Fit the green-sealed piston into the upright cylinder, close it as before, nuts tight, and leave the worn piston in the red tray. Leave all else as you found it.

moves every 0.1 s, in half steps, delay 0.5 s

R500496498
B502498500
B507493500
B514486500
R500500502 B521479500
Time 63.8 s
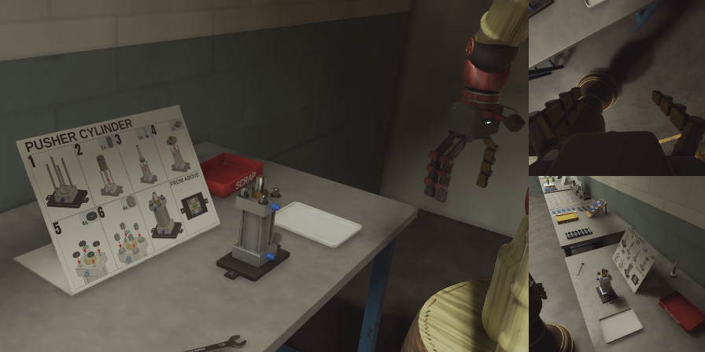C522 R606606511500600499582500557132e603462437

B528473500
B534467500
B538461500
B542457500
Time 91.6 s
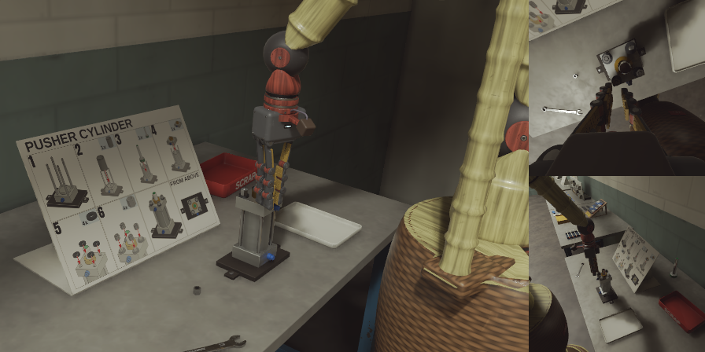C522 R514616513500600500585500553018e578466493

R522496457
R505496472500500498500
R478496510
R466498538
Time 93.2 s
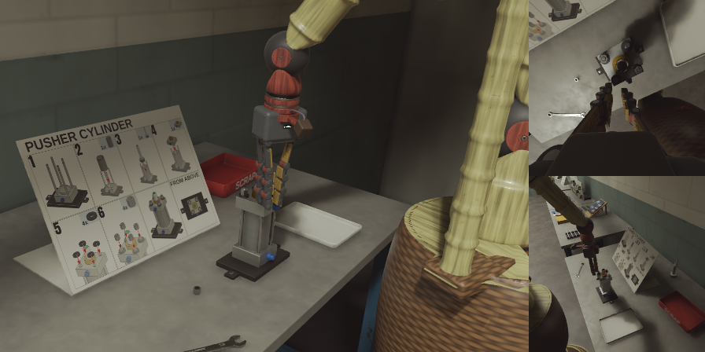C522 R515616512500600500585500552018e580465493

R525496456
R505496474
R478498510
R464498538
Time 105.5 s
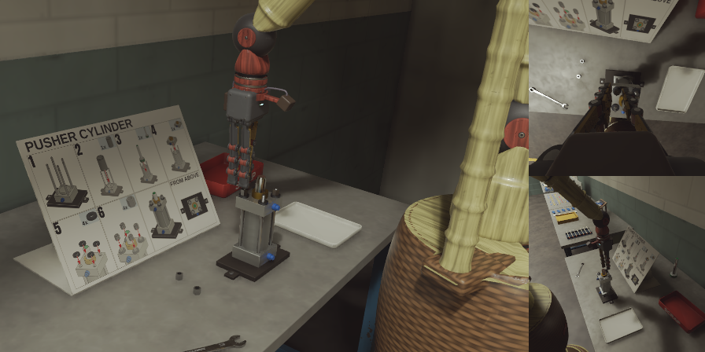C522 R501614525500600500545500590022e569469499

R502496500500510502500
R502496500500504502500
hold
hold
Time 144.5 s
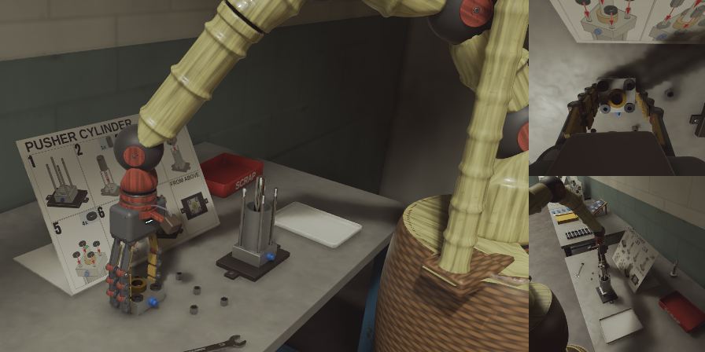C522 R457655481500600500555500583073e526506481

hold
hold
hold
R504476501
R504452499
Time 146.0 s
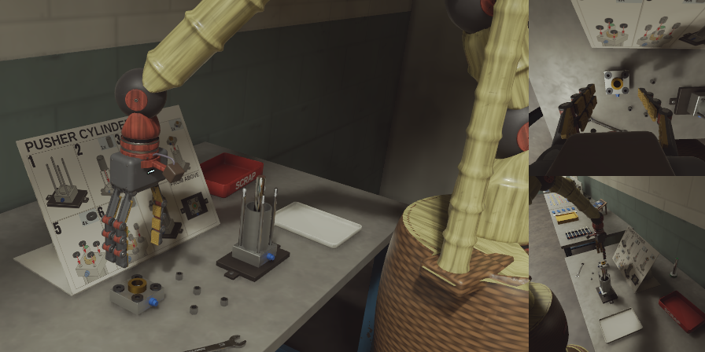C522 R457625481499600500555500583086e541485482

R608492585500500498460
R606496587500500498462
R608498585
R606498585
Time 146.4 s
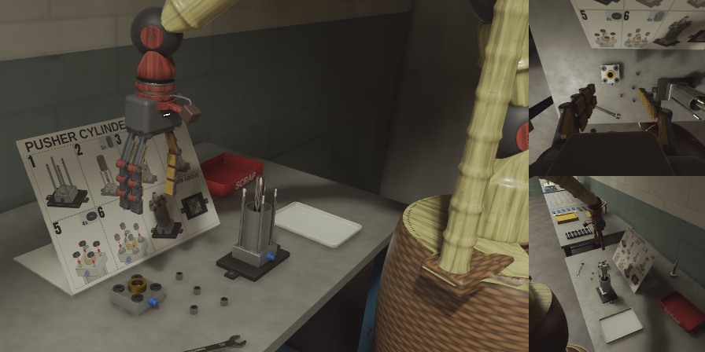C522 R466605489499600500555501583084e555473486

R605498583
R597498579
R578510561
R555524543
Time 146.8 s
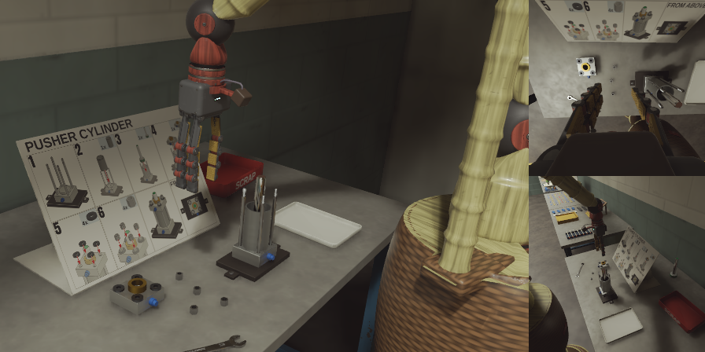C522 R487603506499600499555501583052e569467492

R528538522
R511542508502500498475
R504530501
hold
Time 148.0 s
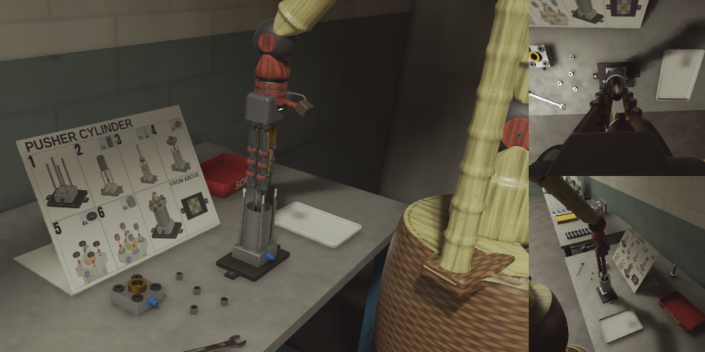C522 R511612526500600500555500583019e577466498

hold
R502492498
hold
R502492498
hold
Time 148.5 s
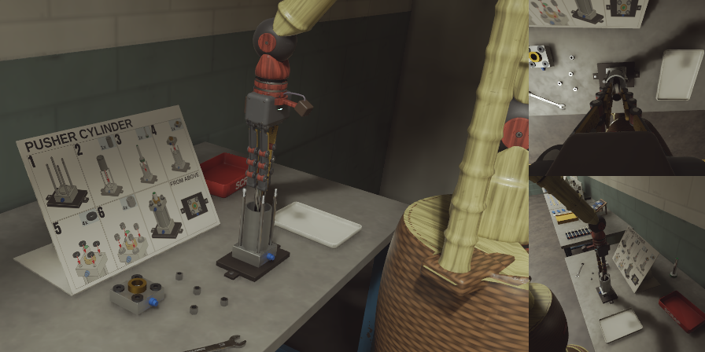C522 R511612526500600500555500583019e577466498

hold
R502482500
R502466500
R502438498
R504416499
R504390499
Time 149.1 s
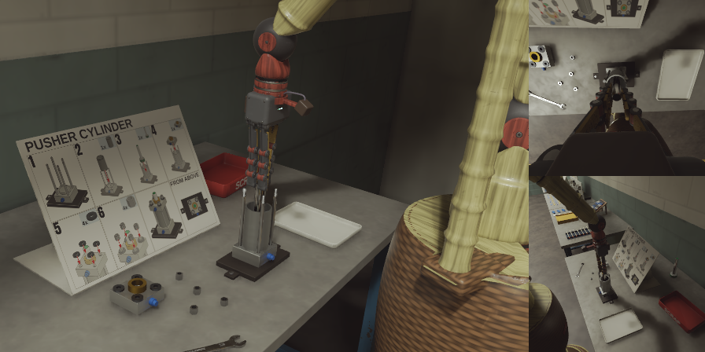C522 R511612526500600500555500583019e577466498

R504378501
R502376500
R501386504
R499412516
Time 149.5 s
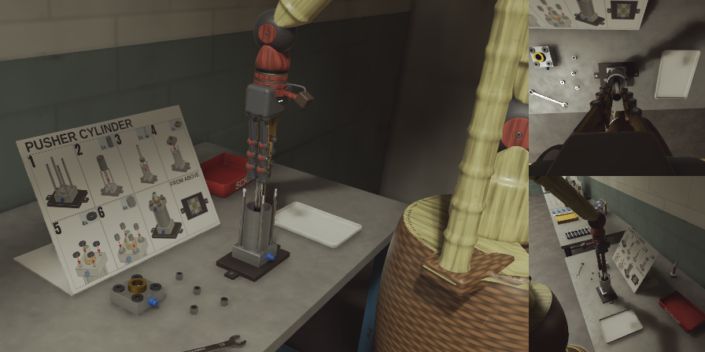C522 R511604526500600500555500583019e583462495

R495442536
R489476567
R484498595
R481510612
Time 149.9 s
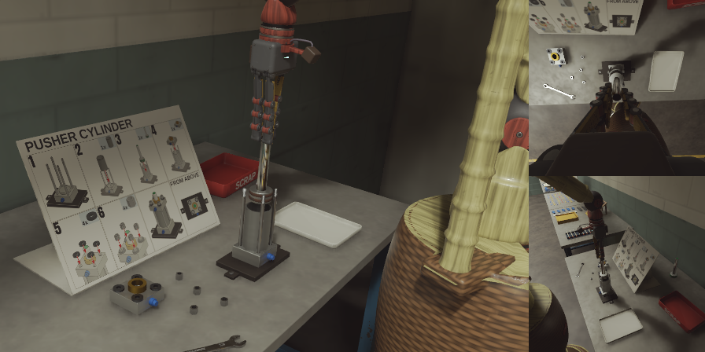C522 R511582526500600500555500583019e595457491

R480512618
R482512619
R482512617
R482512619
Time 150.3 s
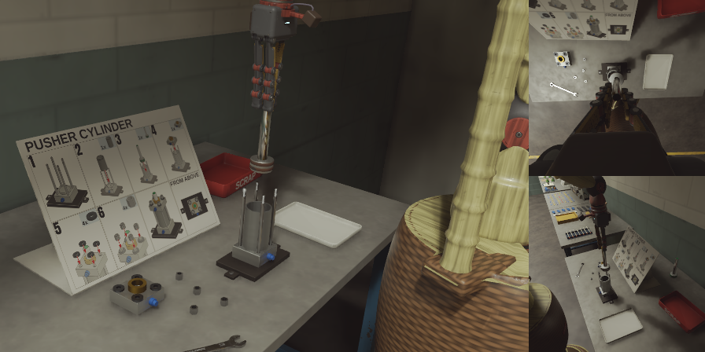C522 R509572535500600499555500583019e592457495

R480512618
R479512620
R479514620
R481514621
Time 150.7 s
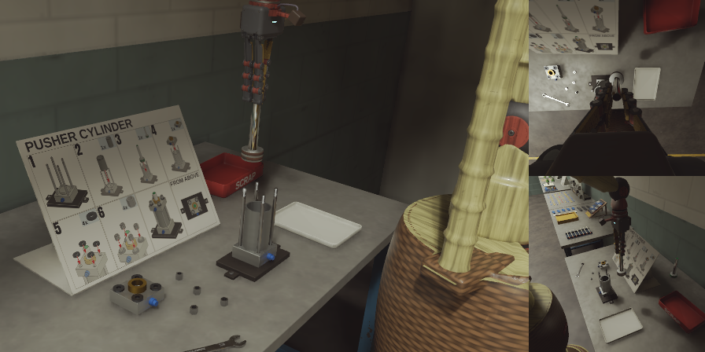C522 R504576559500600499555501583018e581462507

R482512619
R480510618
R480512618
R479514620
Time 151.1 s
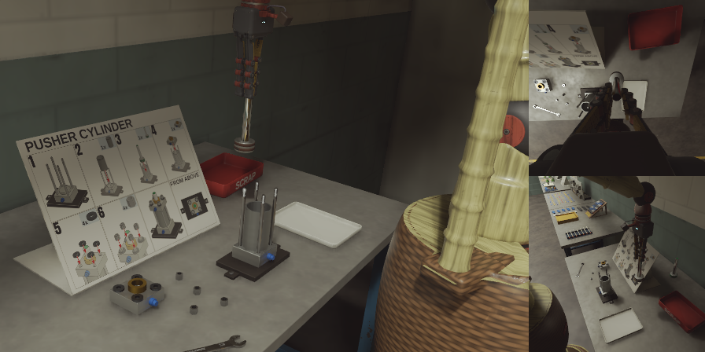C522 R499580583501600499555501583018e571470522

R480518616
R482534607
R485552589
R491574559
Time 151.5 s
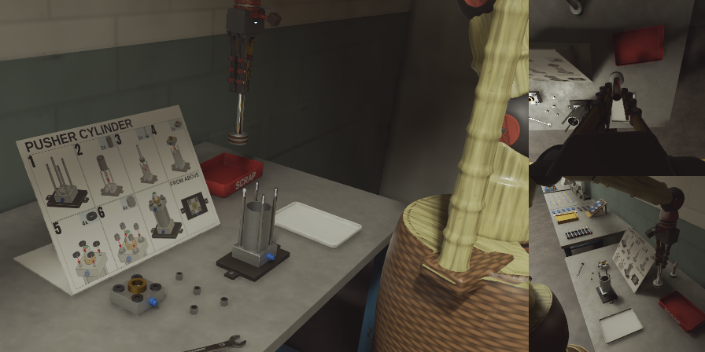C522 R495583608501600499555501583018e563483538

R496582534
R500570510
R502544500
R503518496502500500500
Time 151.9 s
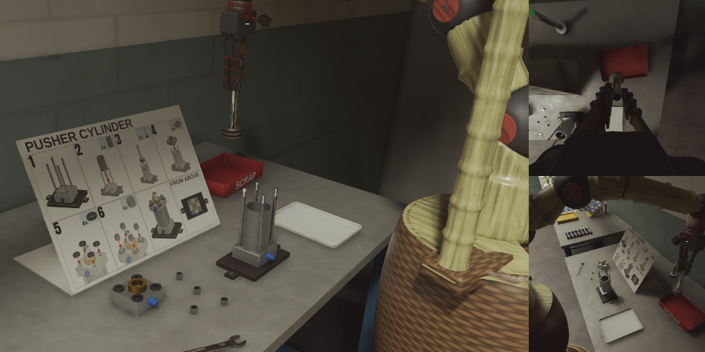C522 R490590631501600499555501583018e556500553

hold
hold
hold
hold
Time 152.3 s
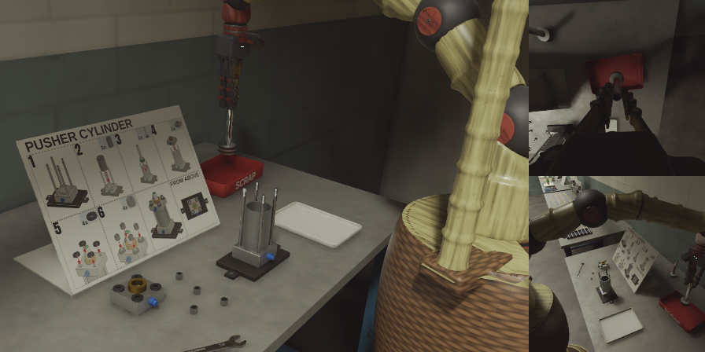C522 R489606637500600499555500583019e553509558

hold
hold
hold
hold
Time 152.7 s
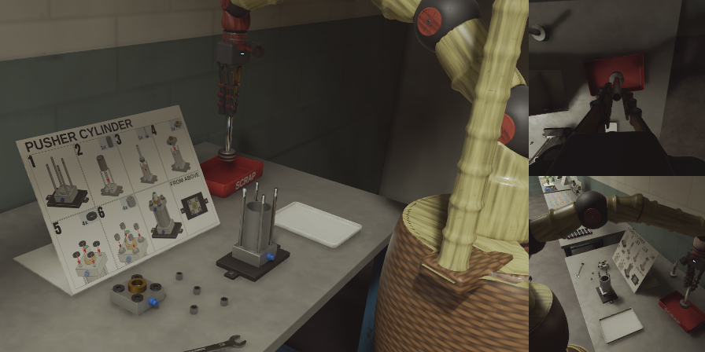C522 R489608637500600500555500583019e553509558

R505508497
R505522497
R505540497
R502544498
R502546498
R504538499
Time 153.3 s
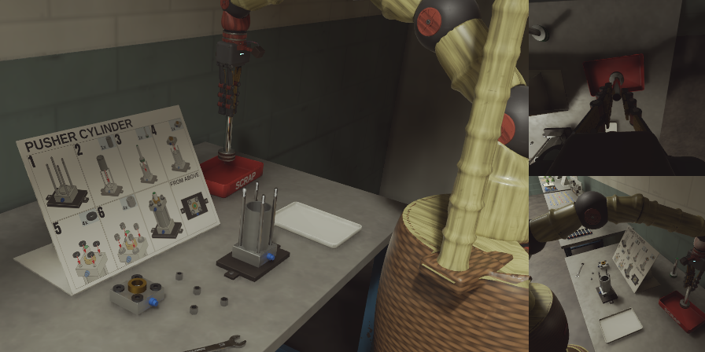C522 R489608637500600500555500583019e553509558

R504524499
R504510499
hold
R502498498500500500521
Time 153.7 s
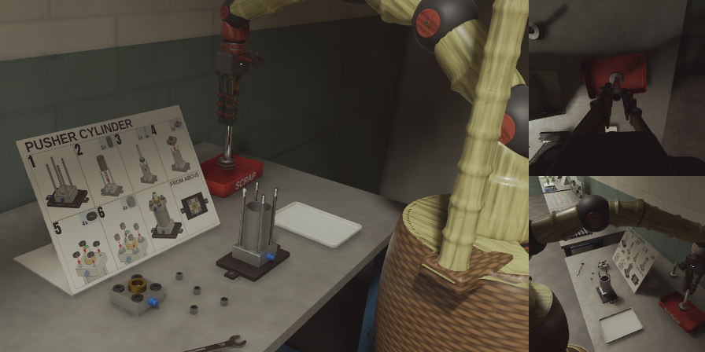C522 R489617637500600500555500583019e552514559

hold
hold
R504494499
hold
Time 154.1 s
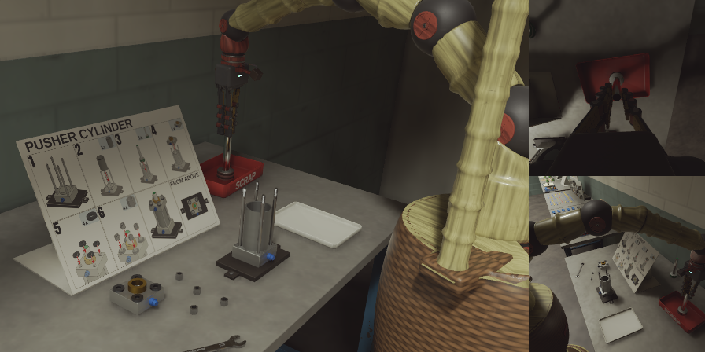C522 R489622637500600500555500583019e552516560

hold
hold
hold
hold
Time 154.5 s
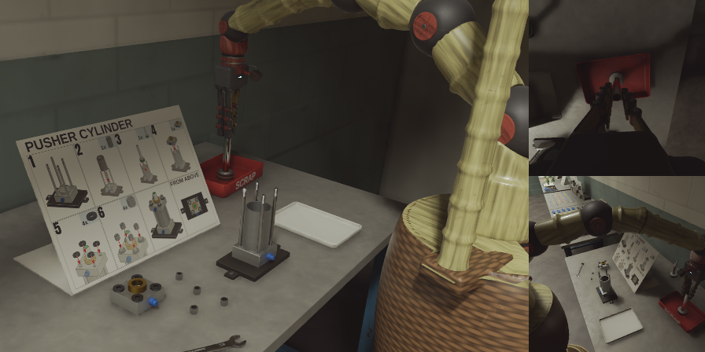C522 R488623637500600500555500583021e551516560

hold
R503472496500500502510
R499446496
R483418491
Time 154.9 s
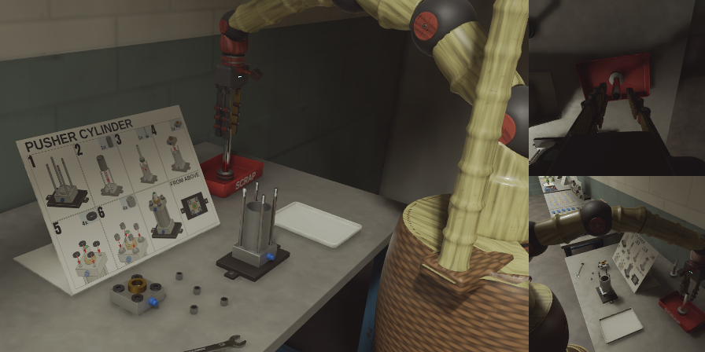C522 R489623637500600500555500583040e551516560

R467412480502496502500
R437424468505488507500
R412446457508480512500
R395470450509474516500
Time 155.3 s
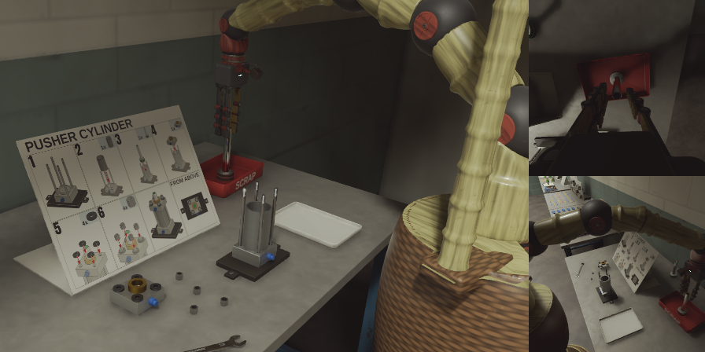C522 R488618637500600500555500583040e552513559

R390484447508472520500
R388492444507470520500
R388492444507470520500
R386492444506472522500
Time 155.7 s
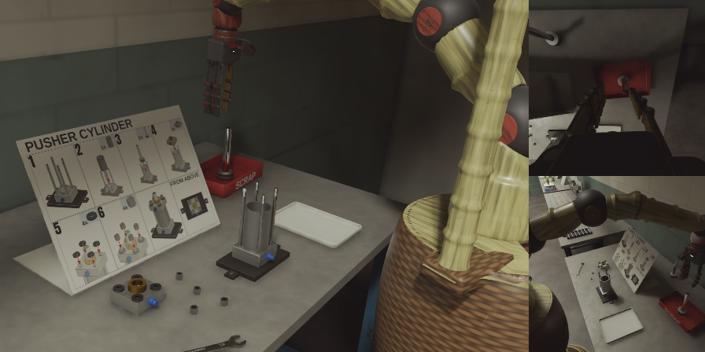C522 R476604631495600503549500587050e549508553

R386492444506472523500
R390492447504472523500
R397496450504474521500
R420512461503480517500
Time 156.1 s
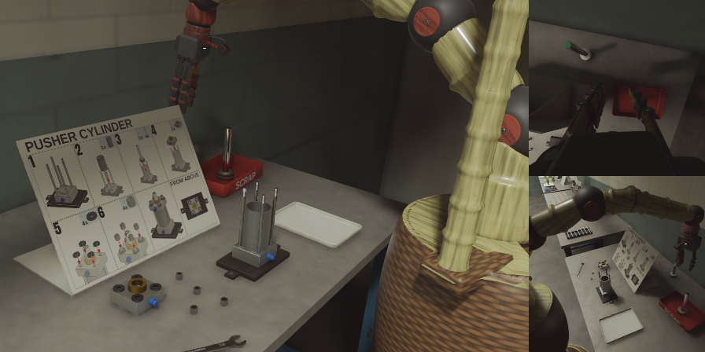C522 R453602620482598506530500595050e542509547

R444532471500486512500
R472542485
R491540494
R502522498
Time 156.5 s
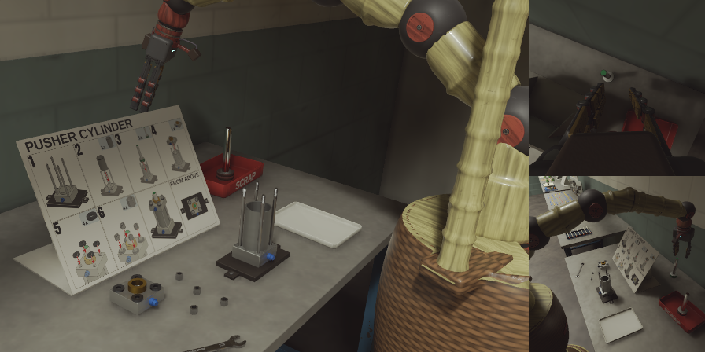C522 R430601609468595504512500599050e535514543

hold
hold
hold
R504498499
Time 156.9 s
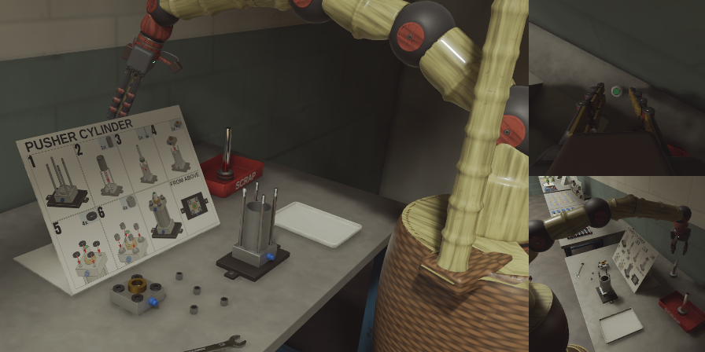C522 R422609606463593502506501600050e531521543

hold
hold
hold
hold
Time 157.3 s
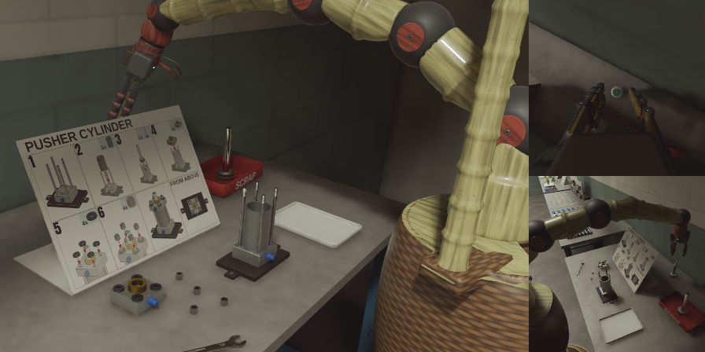C522 R422610605463593502506501600050e531522543

hold
R503512496502500500488
R501530494
R503546494
R502546498
R504540499
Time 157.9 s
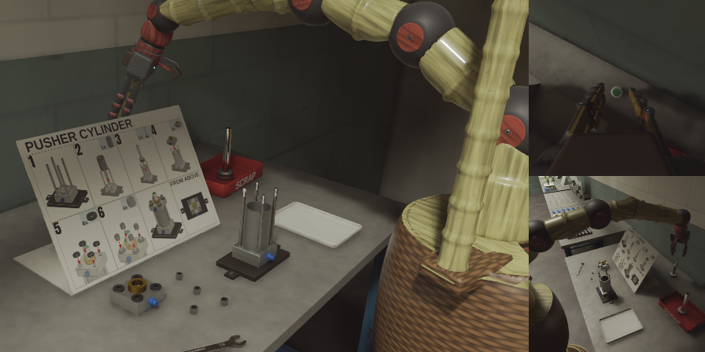C522 R422610605463593502506501600050e531522543

R504528499
R504512499
hold
hold
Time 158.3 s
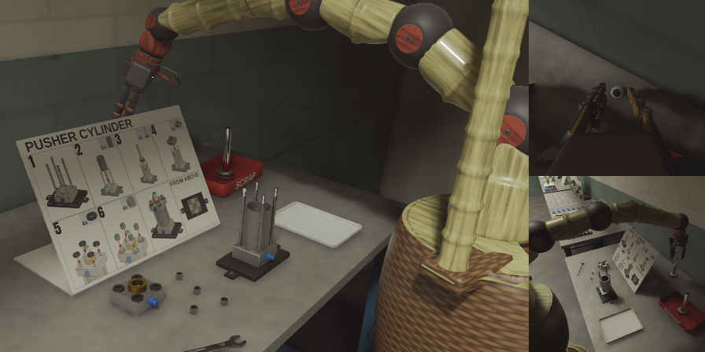C522 R421619605463593502506500600038e530525543

R504494499500500500473
hold
hold
hold
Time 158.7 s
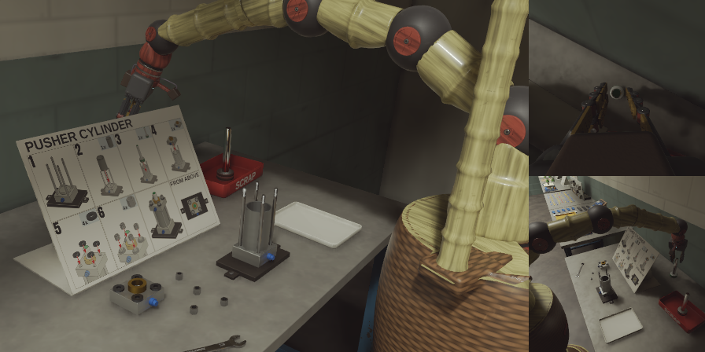C522 R421623605463593502506500600038e530527544

hold
R505496497
hold
hold
hold
